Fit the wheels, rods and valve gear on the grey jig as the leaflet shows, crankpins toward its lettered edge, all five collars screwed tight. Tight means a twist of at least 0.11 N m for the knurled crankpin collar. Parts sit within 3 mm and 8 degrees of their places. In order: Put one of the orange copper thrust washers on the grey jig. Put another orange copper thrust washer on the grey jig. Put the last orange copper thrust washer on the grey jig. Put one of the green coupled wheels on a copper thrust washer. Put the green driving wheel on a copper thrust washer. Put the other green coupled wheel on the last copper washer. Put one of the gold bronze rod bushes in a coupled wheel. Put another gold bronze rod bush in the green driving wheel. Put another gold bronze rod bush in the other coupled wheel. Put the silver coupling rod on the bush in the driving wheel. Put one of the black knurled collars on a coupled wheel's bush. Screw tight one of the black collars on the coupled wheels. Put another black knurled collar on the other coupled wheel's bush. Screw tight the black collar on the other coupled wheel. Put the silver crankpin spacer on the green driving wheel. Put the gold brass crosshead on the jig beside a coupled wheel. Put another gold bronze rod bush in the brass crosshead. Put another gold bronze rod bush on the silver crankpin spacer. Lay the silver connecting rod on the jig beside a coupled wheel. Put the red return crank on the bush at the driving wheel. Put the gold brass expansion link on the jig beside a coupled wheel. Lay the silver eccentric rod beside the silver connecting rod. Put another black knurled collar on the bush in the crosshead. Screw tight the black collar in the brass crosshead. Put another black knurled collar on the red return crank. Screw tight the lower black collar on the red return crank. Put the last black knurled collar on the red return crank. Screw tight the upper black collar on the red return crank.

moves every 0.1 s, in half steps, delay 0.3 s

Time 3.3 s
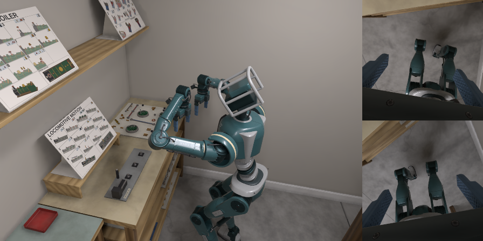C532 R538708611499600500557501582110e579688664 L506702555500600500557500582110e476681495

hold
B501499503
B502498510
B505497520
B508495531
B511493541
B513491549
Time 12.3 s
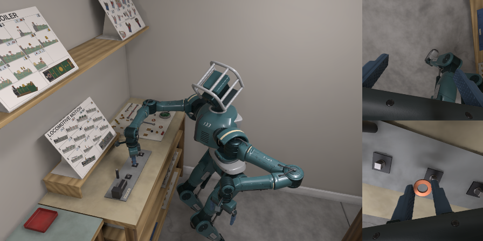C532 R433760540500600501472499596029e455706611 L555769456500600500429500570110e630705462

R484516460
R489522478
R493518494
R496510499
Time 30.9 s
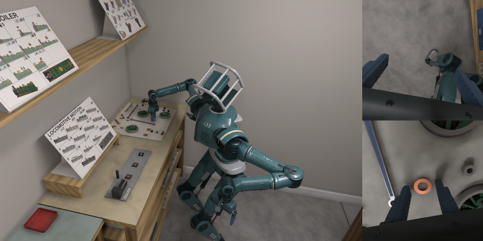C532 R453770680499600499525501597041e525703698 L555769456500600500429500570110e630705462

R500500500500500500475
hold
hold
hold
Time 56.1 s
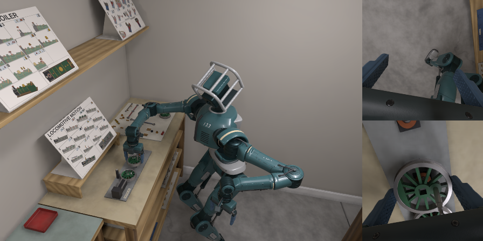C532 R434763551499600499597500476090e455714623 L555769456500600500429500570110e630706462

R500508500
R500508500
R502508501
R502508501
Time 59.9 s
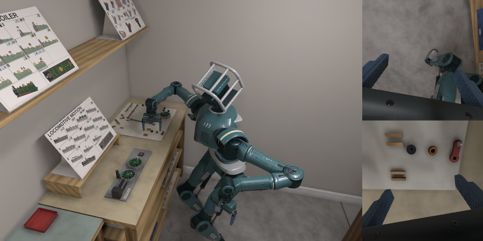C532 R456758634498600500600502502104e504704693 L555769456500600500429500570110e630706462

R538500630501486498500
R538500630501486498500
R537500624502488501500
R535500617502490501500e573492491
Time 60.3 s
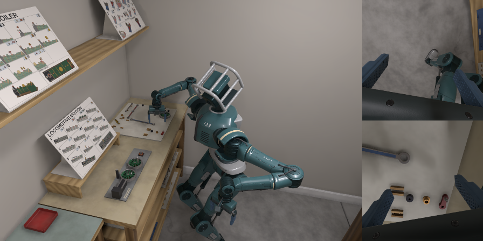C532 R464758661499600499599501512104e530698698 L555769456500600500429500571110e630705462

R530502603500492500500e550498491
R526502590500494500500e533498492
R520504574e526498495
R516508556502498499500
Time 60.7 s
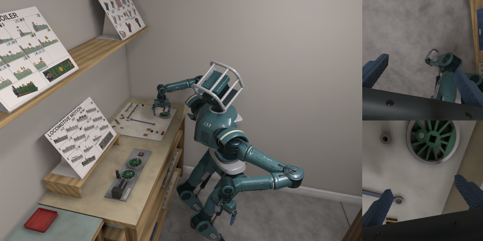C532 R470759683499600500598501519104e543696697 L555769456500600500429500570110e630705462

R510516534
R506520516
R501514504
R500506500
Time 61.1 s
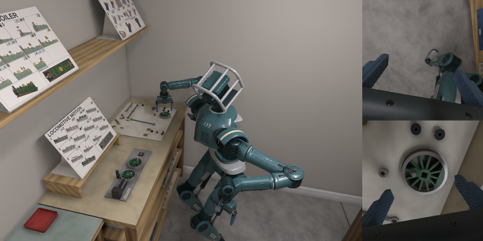C532 R474760698499600500598501521104e548696696 L555769456500600500429500570110e630706462

hold
R500502500
hold
hold
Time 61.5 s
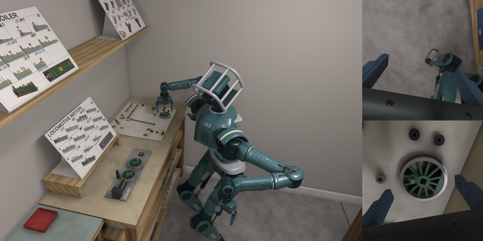C532 R474762698499600500598501521104e548696696 L555769456500600500429500570110e630706462

hold
R501512498
R502524499499500502500
R502532499
R502530501
R500526500
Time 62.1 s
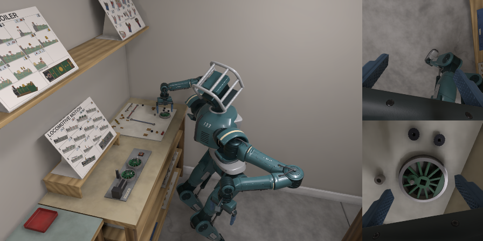C532 R474765698499600500598501521104e548696696 L555769456500600500429500570110e630706462

R500518500
R500510500
Re502508501
hold
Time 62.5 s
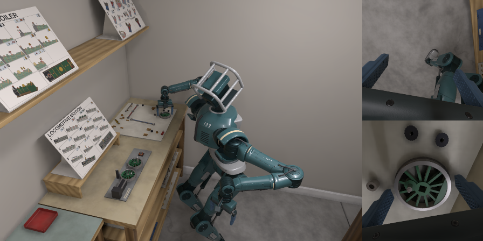C532 R474770698498600500598502521104e548696696 L555769456500600500429500571110e630706462

R500500500498500499472
R500500500
R500500500500500500500
hold
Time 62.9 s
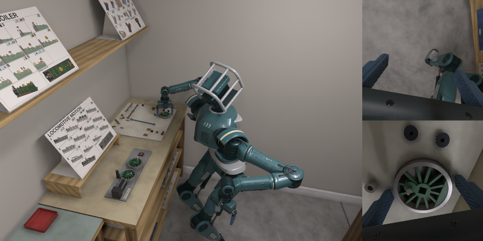C532 R474771698499600500598502521104e547697696 L555769456500600500429500570110e630706462

hold
hold
hold
hold
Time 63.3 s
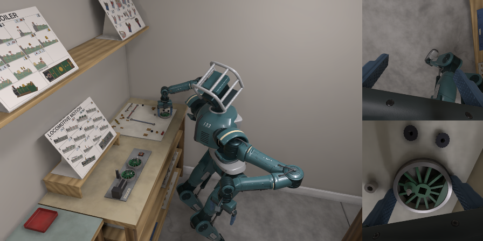C532 R474771698499600499598501521090e547697696 L555769456500600500429500570110e630706462

R500492500
R499482498500502500500
R494458484500510500500
R489440464500522500500
R479442430502540501500
R469460401500556500500e465504507
R467482392500564500500
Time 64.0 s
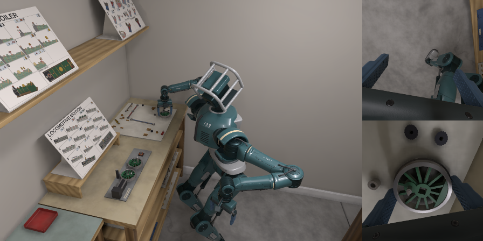C532 R474766696499600499599501517090e548696696 L555769456500600500429500570110e630706462

R468494396500568500500
R471498405500570500500
R471498407500570500500
R475498415500570500500
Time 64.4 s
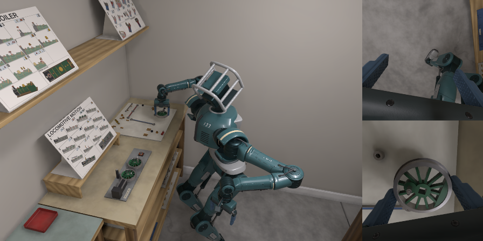C532 R468759677499600500597501477090e539696697 L555769456500600500429500570110e630706462

R477498417500570500500
R476498421500570500500
R476500421500570500500
R477498423502570501500
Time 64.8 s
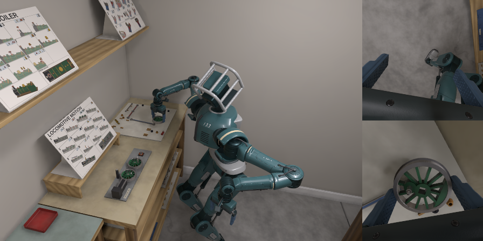C532 R464759660500600501578501437090e528697698 L555769456500600500429500570110e630706462

R477498423500570500500
R477498423499570502500
R476498425499570502500
R478498422500570500500
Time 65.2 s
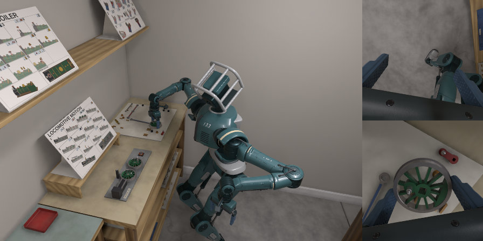C532 R458759641500600501532501405090e508702694 L555769456500600500429500571110e630706462

R476498419500570500500
R476498419500570500500e421516454
R474498419499570502500e427514449
R473498414499568502500e425510441
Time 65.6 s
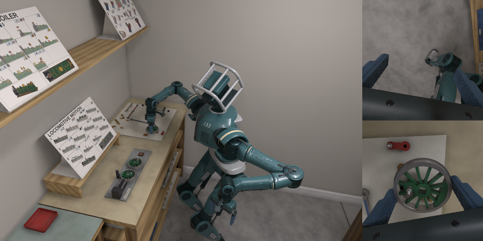C532 R454759625501600500482500402090e491708687 L555769456500600500429500570110e630706462

R475500408500568500500e425514432
R471496401499568502500
R471496401499566502500
R471498405499556502500
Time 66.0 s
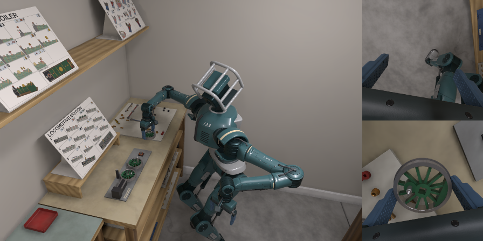C532 R449759610500600500442500418090e480710678 L555769456500600500429500570110e630705462

R475502415499546502500
R478504428499534502500
R482506443500522500500
R490512466500512500500
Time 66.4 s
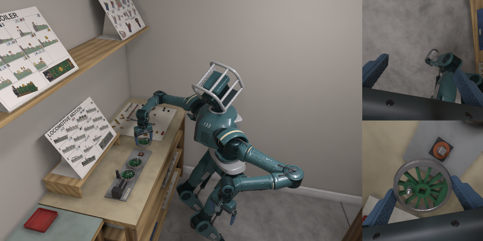C532 R444759589500600500412500453090e466713661 L555769456500600500429500570110e630706462

R496518484500506500500
R499514496
R501506498
R500500500
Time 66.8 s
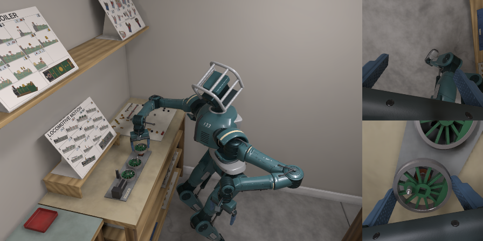C532 R440761577500600500405500469090e460715649 L555769456500600500429500570110e630706462

hold
R500498500500502500500
hold
hold
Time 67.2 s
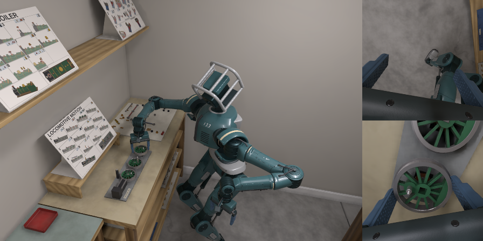C532 R440763576500600500404500470090e460716648 L555769456500600500429500570110e630706462

hold
R502498501
R502502501499502502500
R502506501
R502508501
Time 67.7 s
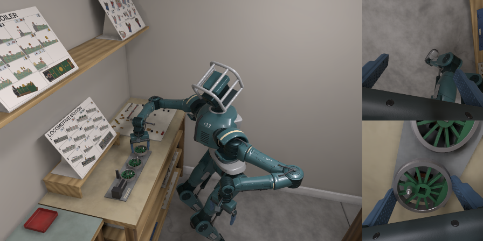C532 R440763576500600500404500471090e460716648 L555769456500600500429500570110e630706462

R499506502
R500506500
R500508500
R500508500
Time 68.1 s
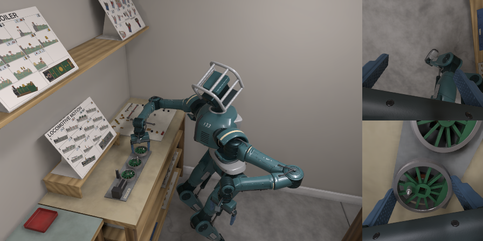C532 R440765577499600499404499472090e460716649 L555769456500600500429500570110e630706462

R500508500
R500506500
R500508500
R502508501
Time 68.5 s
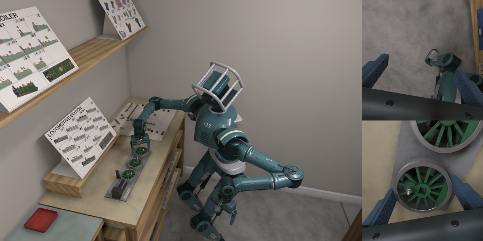C532 R440767577499600499404499472090e461717649 L555769456500600500429500570110e630706462

R502506501
hold
hold
R500498500
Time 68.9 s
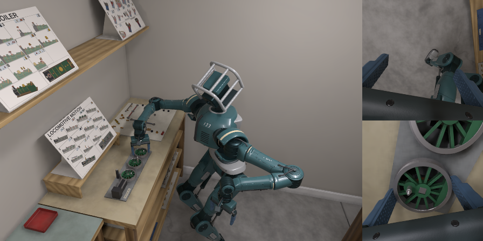C532 R440769577499600499404499472090e461718649 L555769456500600500429500570110e630706462

hold
hold
hold
R500500500500500500514
R500500500500500500507
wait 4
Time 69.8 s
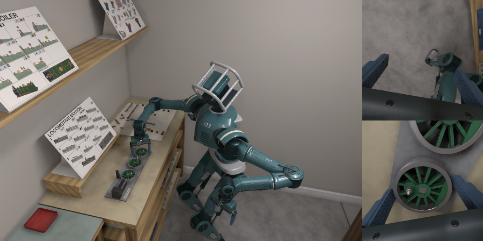C532 R440769577499600499404499472102e461718649 L555769456500600500429500570110e630706462

hold
hold
hold
hold
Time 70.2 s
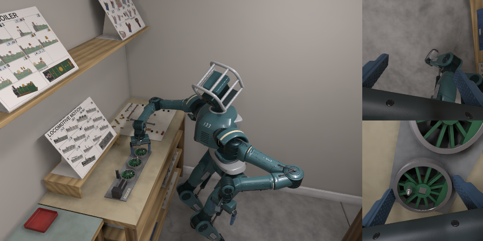C532 R440769577499600499404499472097e461718649 L555769456500600500429500570110e630706462

R500482500
R503464505500498500500
R512452532500486500500
R521452561500472500460
R531468587501456498460
R536484599501444498460
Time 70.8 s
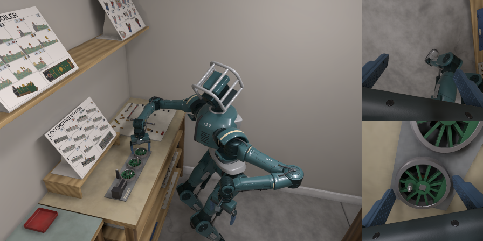C532 R441764577499600499404499471097e461716651 L555769456500600500429500570110e630706462

R536496597501436498460
R534498590501436498460
R533500585501434498460
R531500585500434500465
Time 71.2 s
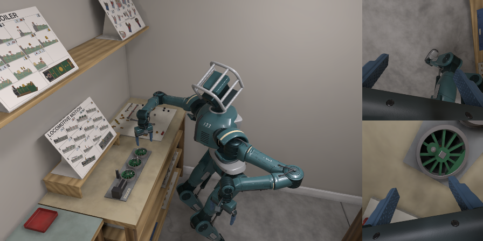C532 R447758596499600499419499441075e472712669 L555769456500600500429500571110e630706462

R533500587500434500500
R532500589501436498500
R532500583501444498500
R529502578500452500500
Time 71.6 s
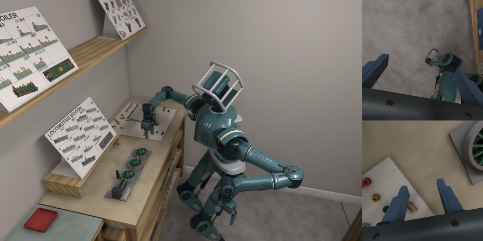C532 R453758612499600499450499413043e483710680 L555769456500600500429500570110e630706462

R525504569502464501500
R520506555500476500500
R515512537500484500500
R508518523
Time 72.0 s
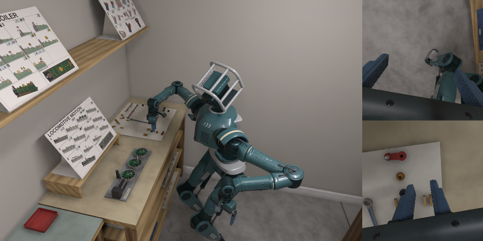C532 R459759629499600500489500401026e501704692 L555769456500600500429500570110e630706462

R504516509
R501510502
R500506500500498500500
hold
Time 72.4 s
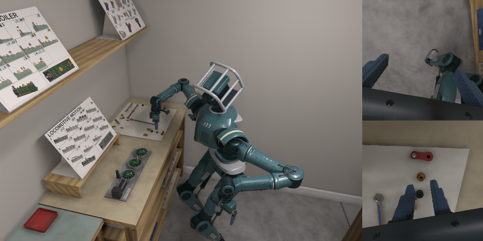C532 R462761638499600500502500400026e511701695 L555769456500600500429500570110e630706462

hold
hold
R501512498500502500500
R502526499
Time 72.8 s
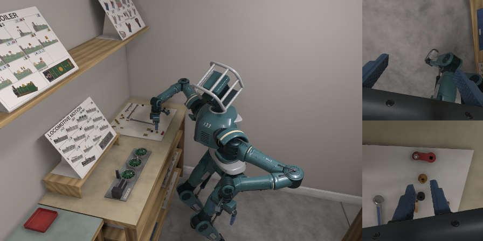C532 R462763639499600500503500400026e511701695 L555769456500600500429500570110e630706462

R502532501
R500530500
R500524500
R500518500
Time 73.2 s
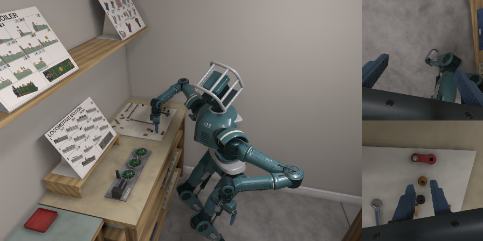C532 R462767638499600500502500400026e510701695 L555769456500600500429500571110e630706462

hold
hold
R502500501
R502500501501500498474
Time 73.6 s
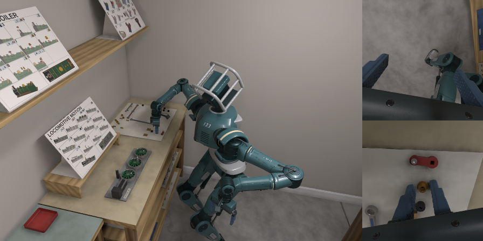C532 R462771638499600500502500400026e510701695 L555769456500600500429500570110e630706462

hold
hold
hold
hold
hold
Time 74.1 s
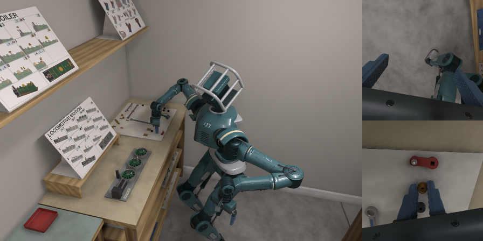C532 R462771638500600500502500400013e509702695 L555769456500600500429500570110e630706462

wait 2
R500494500
R498482499
R497452495500494500500
R495424486500484500500
R488410460500472500500
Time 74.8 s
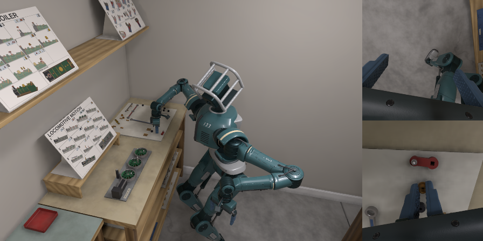C532 R462770638500600500502500400012e509702695 L555769456500600500429500570110e630706462

R479410430500458500500
R471438401500448500500
R464470381500440500500e366526429
R462494370501434498500e366520412
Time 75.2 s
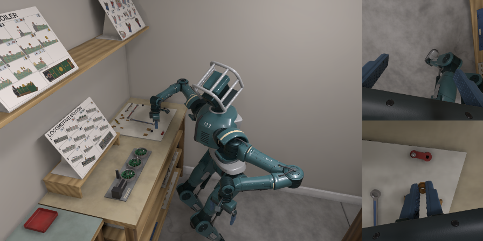C532 R461756635499600500513500401012e507702694 L555769456500600500429500570110e630706462

R463500368500430500500
R465502375500430500500
R467500377498428501500
R468502382498428501500
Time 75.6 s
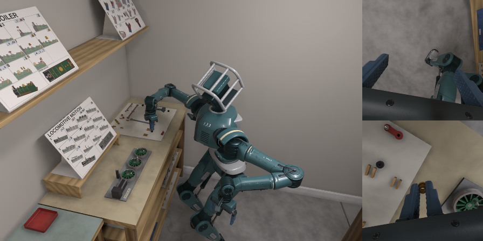C532 R455748612500600500552500415012e482707680 L555769456500600500429500570110e630705462

R468502380498428499500
R466502379500428500500
R464502379499430502500
R463502376498430501500
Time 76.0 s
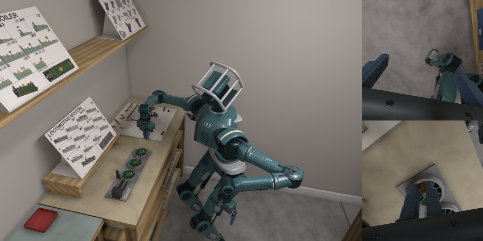C532 R449748586500600500587500452012e464710657 L555769456500600500429500571110e630706462

R464502372498432501500
R465502375498438501500
R466502381498446501500
R468508396498458501500
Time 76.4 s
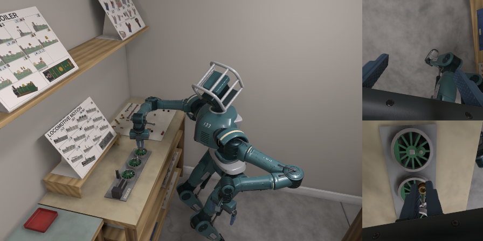C532 R442748560500600501600500501012e455710631 L555769456500600500429500570110e630706462

R472516410498468501500
R477528432499476502500
R484536452499484502500
R490538475498490501500
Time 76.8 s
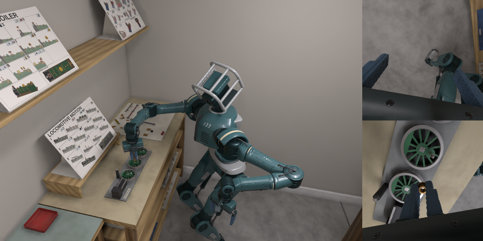C532 R435749533500600500591500542012e456707602 L555769456500600500429500570110e630706462

R494532492
R498520501500498500500
R500510500500500500500
R500504500
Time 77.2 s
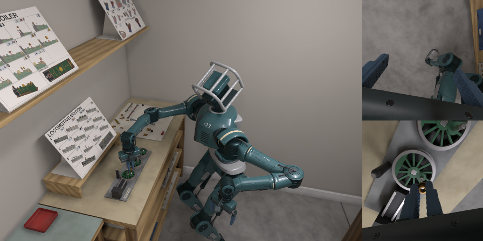C532 R433756524499600500585501552012e459710595 L555769456500600500429500571110e630706462

hold
hold
hold
R500502500
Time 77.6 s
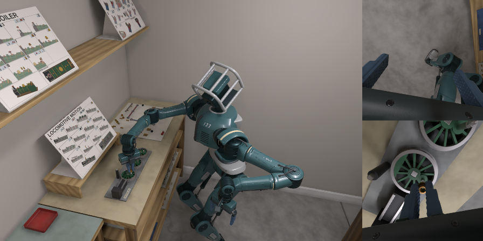C532 R433758524499600500585501552012e459710595 L555769456500600500429500570110e630706462

R500504500
R501506498
R501508498
R502510501
R499512502
